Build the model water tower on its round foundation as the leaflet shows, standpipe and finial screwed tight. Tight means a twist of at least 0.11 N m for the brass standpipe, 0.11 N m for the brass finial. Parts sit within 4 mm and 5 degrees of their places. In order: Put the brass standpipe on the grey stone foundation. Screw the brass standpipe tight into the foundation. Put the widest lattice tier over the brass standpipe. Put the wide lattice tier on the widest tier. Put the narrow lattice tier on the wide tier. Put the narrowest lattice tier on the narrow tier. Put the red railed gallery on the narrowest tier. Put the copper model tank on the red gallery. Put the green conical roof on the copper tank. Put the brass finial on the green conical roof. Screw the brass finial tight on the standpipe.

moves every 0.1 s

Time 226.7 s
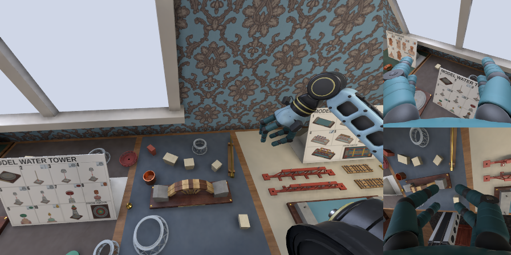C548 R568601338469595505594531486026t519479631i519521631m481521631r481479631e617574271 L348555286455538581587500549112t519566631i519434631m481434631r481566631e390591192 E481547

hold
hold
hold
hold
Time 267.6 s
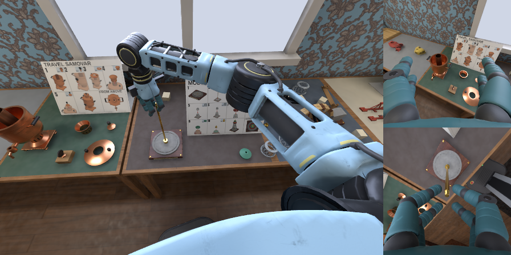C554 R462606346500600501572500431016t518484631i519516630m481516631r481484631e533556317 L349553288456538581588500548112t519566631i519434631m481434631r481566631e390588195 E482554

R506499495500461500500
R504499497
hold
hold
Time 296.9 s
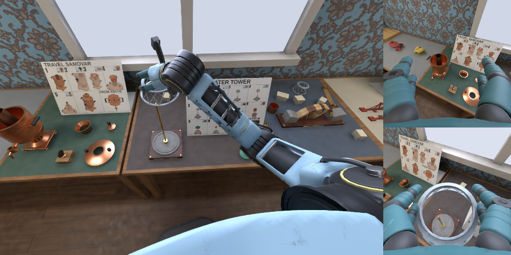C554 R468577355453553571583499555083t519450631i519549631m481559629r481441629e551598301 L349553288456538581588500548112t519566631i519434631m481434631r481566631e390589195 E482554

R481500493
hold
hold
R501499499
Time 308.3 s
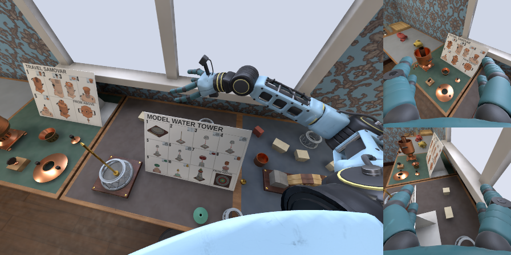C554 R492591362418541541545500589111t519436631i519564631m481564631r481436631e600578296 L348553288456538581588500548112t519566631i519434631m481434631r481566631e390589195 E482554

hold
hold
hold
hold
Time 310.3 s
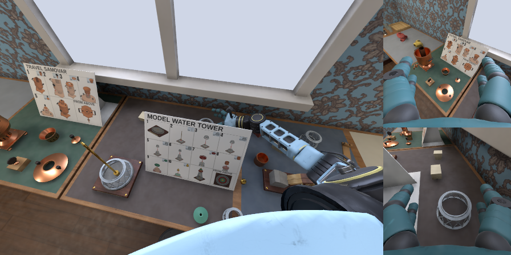C554 R523652369416540537541500591111t519436631i519564631m481564631r481436631e592600282 L348553289456538581588500548112t519566631i519434631m481434631r481566631e389589195 E482554

R492506510
R497500503
hold
hold
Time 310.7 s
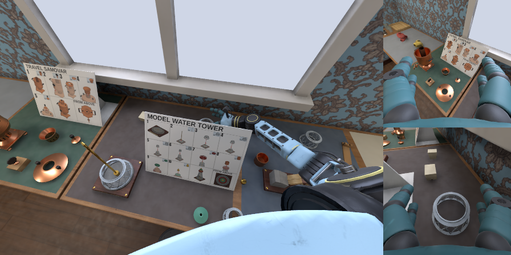C554 R521654371418541541545500590111t519436631i519564631m481564631r481436631e590601283 L349553289456538581588500548112t519566631i519434631m481434631r481566631e390589195 E482554

hold
hold
hold
R500499500
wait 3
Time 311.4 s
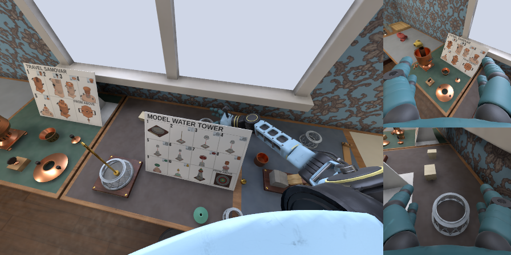C554 R521654372418541541545500590111t519436631i519564631m481564631r481436631e590601283 L348553289456538581588500548112t519566631i519434631m481434631r481566631e390589195 E482554

R499506505
R498512510
R495518511
R493520508t500505500i500496500m500496500r500504500
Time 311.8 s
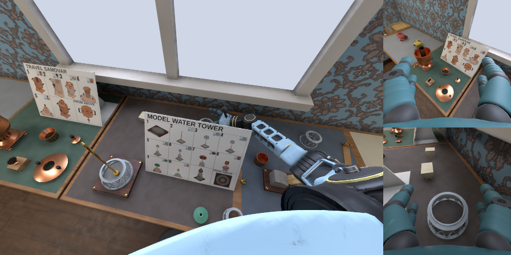C554 R519658375418541540544500590111t519436631i519564631m481564631r481436631e585603285 L348553289456538581588500548112t519566631i519434631m481434631r481566631e390589195 E482554

R492521505
R493520503t500505500i500496500m500496500r500504500
R495514502t500504500i500496500m500496500r500504500
hold
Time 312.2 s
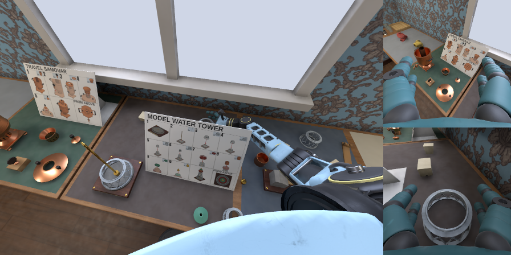C554 R517664376418541541544500590100t519443631i519558632m481559632r481441631e577605288 L349553289456538581588500548112t519566631i519434631m481434631r481566631e390589195 E482554

Rt500509501i500487502m500487502r500513502
Rt500503501i500496501m500496501r500504501
Rt500513501i500482502m500481502r500519502
Rt500508499i500495498m500495498r500496498
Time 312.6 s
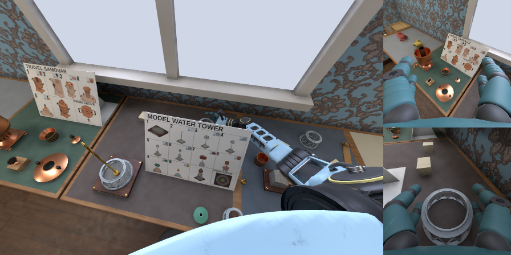C554 R517665376418541541545500590080t519452632i519548633m481550633r481450633e577605288 L349553289456538581588500548112t519566631i519434631m481434631r481566631e390589195 E482554

Rt500509499i500494498m500502498r500495498
R500500499t500507499i500496498m500508498
Rt500504500i500498499
Rt500503500i500496500
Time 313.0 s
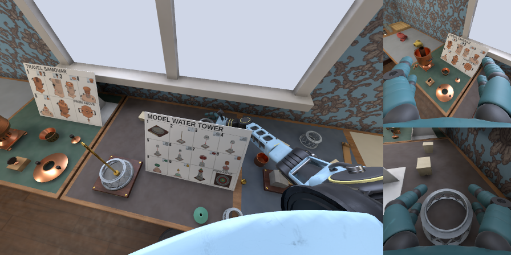C554 R517665376418541541545500589067t519460631i519543631m481555631r481444631e577605288 L349553289456538581588500548112t519566631i519434631m481434631r481566631e390589195 E482554

Rt500503500i500495500m500494501r500506501
Rt500514498i500478498m500474501r500524502
Rt500501500i500498500m500495500r500505500
Rm500496499r500497499
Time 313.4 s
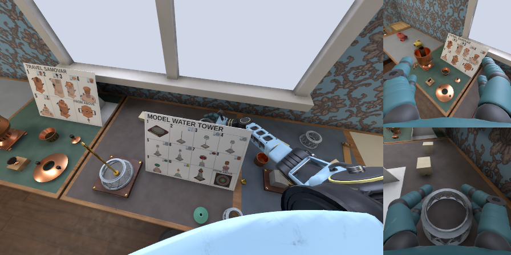C554 R517665376418541541545500589054t519465631i519534631m481550631r481449631e577605288 L349553289456538581588500548112t519566631i519434631m481434631r481566631e390589195 E482554

Rt500493501m500490499r500512499
Rm500487499r500515499
Rm500486499r500518499
Rm500485499r500519499
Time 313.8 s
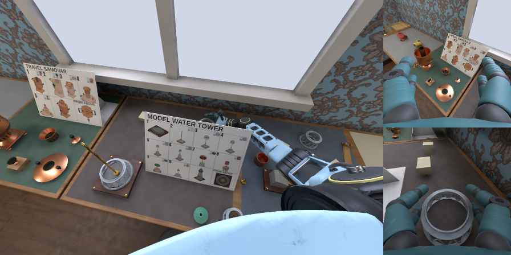C554 R517665376418541541545500589061t519461631i519539631m481548630r481451630e577605288 L349553289456538581588500548112t519566631i519434631m481434631r481566631e390589195 E482554

Rm500483500r500520499
Rm500481500r500522499
Rm500479500r500523499
Rm500477499r500525498
R504496498m500475499r500526498
R509490495m500474499r500528498
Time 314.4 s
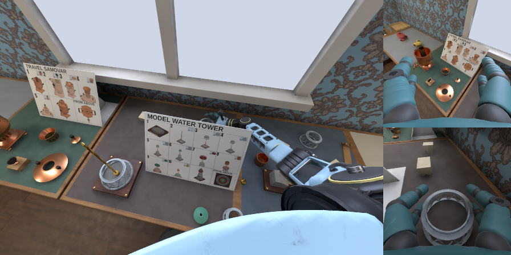C554 R517664376418541541545500589061t519461631i519539631m481548630r481452630e577605288 L349553289456538581588500548112t519566631i519434631m481434631r481566631e390589195 E482554

R516483491m500472498r500530497
R523475486m500470498r500531497e537490485
R527471483m500469497r500533496e542485483
R529468482m500467497r500534496
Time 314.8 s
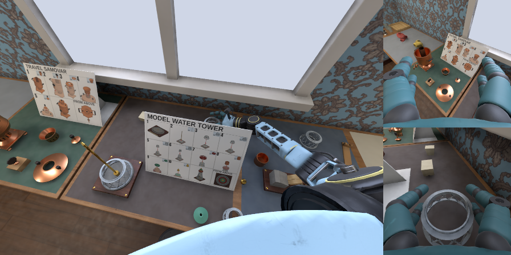C554 R525656372419541541545500589062t519461631i519539631m481548630r481452630e588602283 L349553289456538581588500548112t519566631i519434631m481434631r481566631e390589195 E482554

R523463483m500466496r500536495
R512454486500499501500m500464496r500538495
R496446489500498501500m500463495r500539494
R480441494500497501500m500461495r500541494
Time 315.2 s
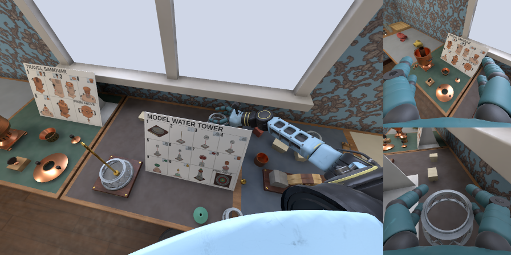C554 R528641367418541540544500590062t519461631i519539631m481547630r481452630e601594279 L348553289456538581588500548112t519566631i519434631m481434631r481566631e389589195 E482554

R469440497500496501500m500460494r500542493
R462440500500496501500m500459494r500544492
R459442501500496500500m500457493r500545491
R458443501501496500500m500456493r500546491e498477526
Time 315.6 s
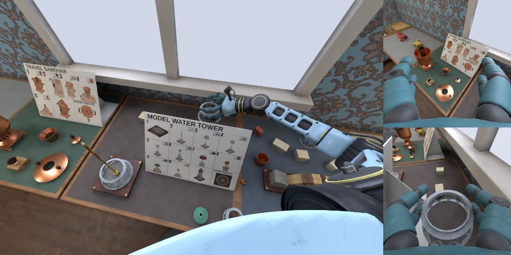C554 R515622367417541537541501591062t519461631i519539631m481547630r481452630e605585285 L348553289456538581588500548112t519566631i519434631m481434631r481566631e390589195 E482554

R457444500m500455492r500548490
R456444499501497501500m500454491r500549490
R454446497500497501500m500452490r500549489
R452448494500496501500
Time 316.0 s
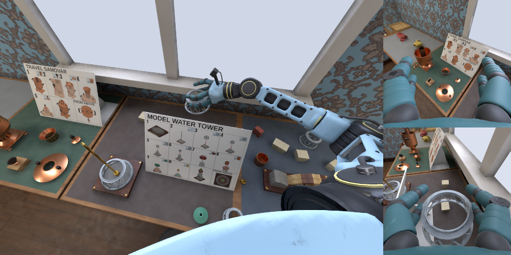C554 R499604367415541534537500593062t519461631i519539631m481547631r481452631e602579293 L349553289456538581588500548112t519566631i519434631m481434631r481566631e390589195 E482554

R450451488m500452489
R449456482500497500500
R447464474500497500500
R446472467501497500500
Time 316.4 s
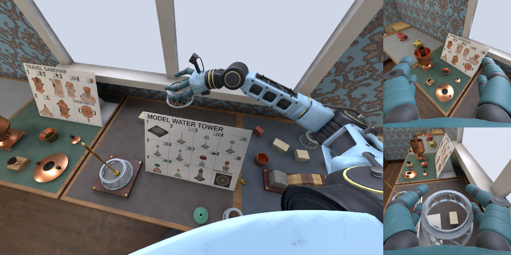C554 R482590360414541530534500594062t519461631i519539631m481547631r481452631e594579301 L349553289456538581588500548112t519566631i519434631m481434631r481566631e390589195 E482554

R446479461501497501500
R447484458500497501500
R447488456500497501500
R447491455500497501500
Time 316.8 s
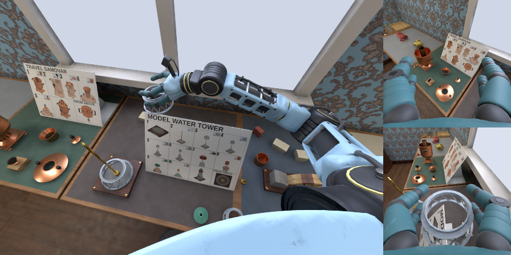C554 R463585347413541528530500595062t519461631i519539631m481547631r481452631e583582306 L349553289456538581588500548112t519566631i519434631m481434631r481566631e390589195 E482554

R447492455500497501500e456513511
R447492455500497501500
R447492455500497500500
R446491456500496500500
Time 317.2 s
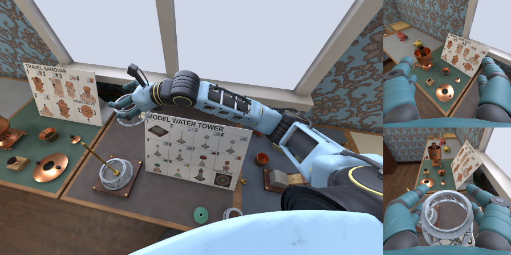C554 R445582331412540525527500596062t519461631i519539631m481547631r481452631e567587309 L349553288456538581588500548112t519566631i519434631m481434631r481566631e390588195 E482554

R446491457
R446491457500497500500e443501499
R446490458500497501500e443497496
R445489459500496501500
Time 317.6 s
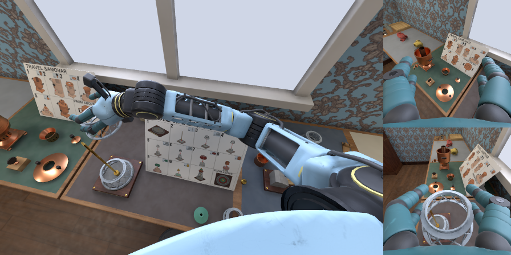C554 R426580317411540521524500597062t519461631i519539631m481547631r481452631e547588309 L349553289456538581588500548112t519566631i519434631m481434631r481566631e390589195 E482554

R449490462
R458491468500497500500
R471493477
R485496487
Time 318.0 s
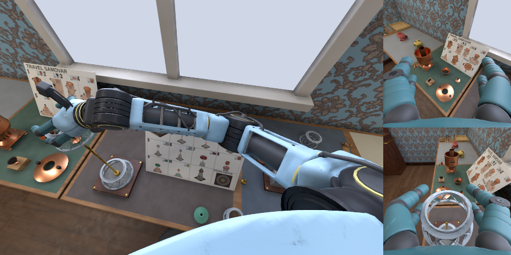C554 R412577307410540519521500598062t519461631i519539631m481547631r481452631e532586306 L349554289456538581588500548112t519566631i519434631m481434631r481566631e391589195 E482554

hold
hold
hold
hold
hold
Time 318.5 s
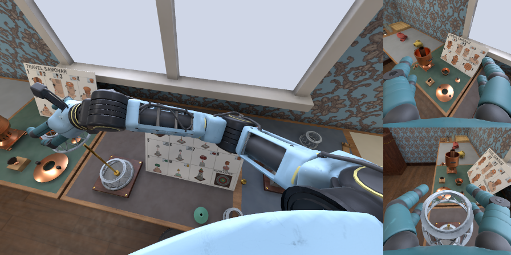C554 R411577307410540519520500598062t519461631i519539631m481547631r481452631e530586305 L349553289456538581588500548112t519566631i519434631m481434631r481566631e390589195 E482554

R503511500501500502500
R505524500501500505500e513515495
R506541501502500507500
R507553500502500508500
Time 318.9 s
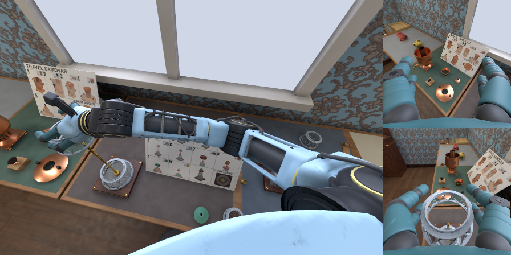C554 R411584307409536519521500598062t519461631i519539631m481547631r481452631e534590304 L349553289456538581588500548112t519566631i519434631m481434631r481566631e390589195 E482554

R506560500501500506500
R504563499
R502563498e510521482
R502564498
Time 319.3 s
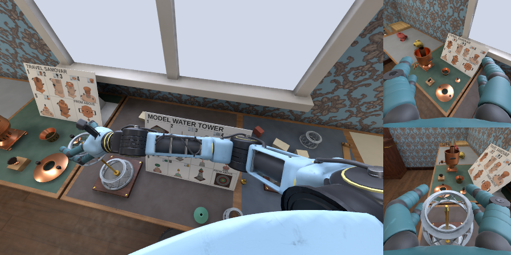C554 R412605307407531519521501598062t519461631i519539631m481547631r481452631e539600296 L349553289456538581588500548112t519566631i519434631m481434631r481566631e390589195 E482554

R502564499
R502564499
R502564499
R502562498
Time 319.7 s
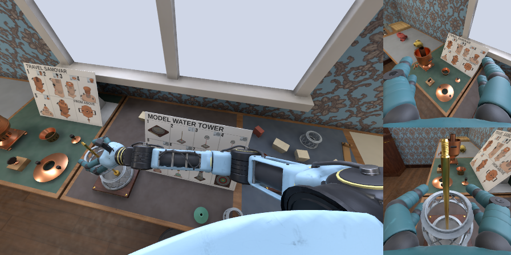C554 R412627307407531519520501598062t519461631i519539631m481547631r481452631e540606289 L349553289456538581588500548112t519566631i519434631m481434631r481566631e390589195 E482554

R502554498
R502542498500500500500
R502526499
hold
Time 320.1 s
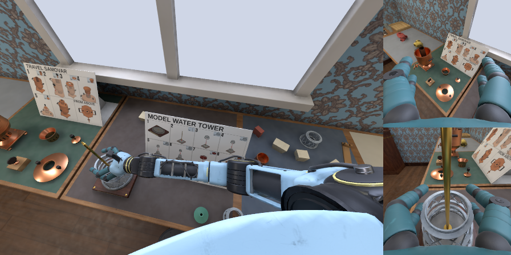C554 R412642307407531519520501598062t519461631i519539631m481547631r481452631e537609284 L349553289456538581588500548112t519566631i519434631m481434631r481566631e390589195 E482554

hold
hold
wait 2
R502501500
R502503500501500501500
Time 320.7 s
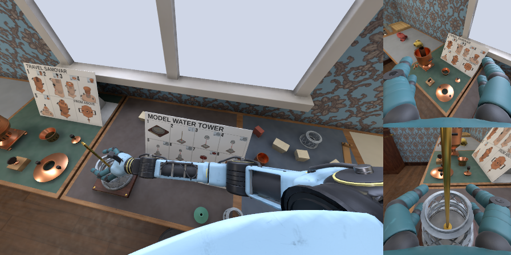C554 R412644307407531519520501598062t519461631i519539631m481547631r481452631e537609283 L349553289456538581588500548112t519566631i519434631m481434631r481566631e390589195 E482554

R502504500
R502503499
R501503499
R501504499
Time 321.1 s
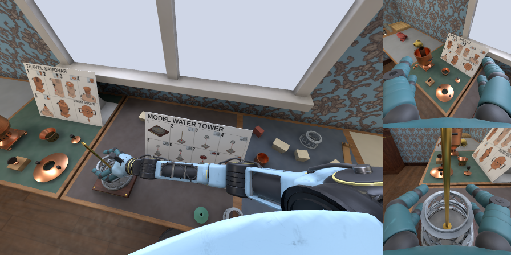C554 R412645307407530519520500598062t519461631i519539631m481547631r481452631e537609282 L349553289456538581588500548112t519566631i519434631m481434631r481566631e390589195 E482554

hold
hold
hold
hold
R502499499t500485500i500514500m500464497r500538497
